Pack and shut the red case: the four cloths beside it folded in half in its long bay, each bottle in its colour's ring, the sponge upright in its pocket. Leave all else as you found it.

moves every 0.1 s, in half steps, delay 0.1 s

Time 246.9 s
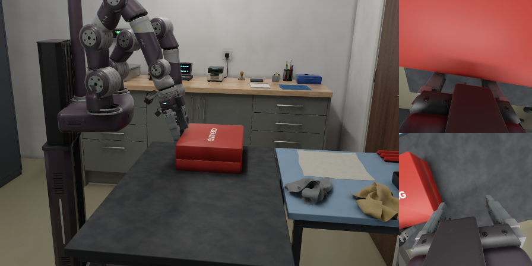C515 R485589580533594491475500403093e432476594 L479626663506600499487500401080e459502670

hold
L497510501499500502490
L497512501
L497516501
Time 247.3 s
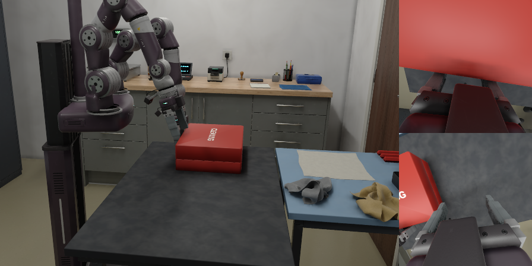C515 R485589580533594491475500403093e432476594 L479627663505600499487500401080e459502670

L497518503
hold
L497520503
hold
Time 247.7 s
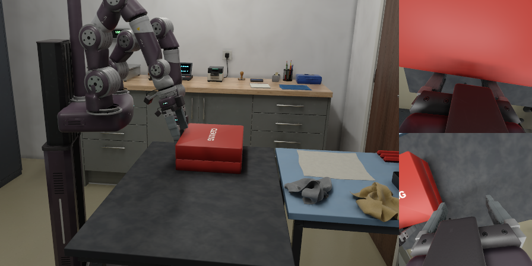C515 R485589580533594492475500403093e432476594 L479627663506600499487500401080e460502670

hold
L497516501
L497510503
L497506503
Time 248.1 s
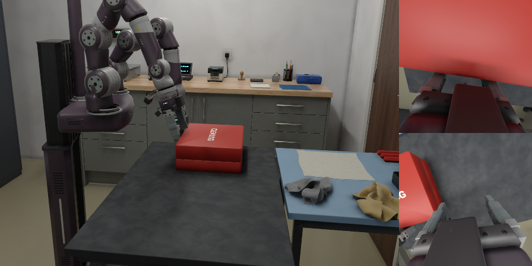C515 R485589580533594491475500403093e432476594 L479627663506600499487500401080e460502670

L497502503501500503514
hold
L497500501
hold
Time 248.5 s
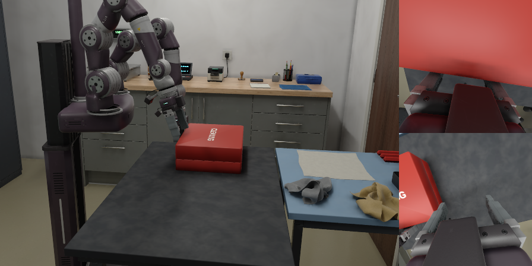C515 R485589580533594491475500403093e431476594 L479627663505600499487500401094e460502670

L498496499
L496488501
L493474502
L489454502
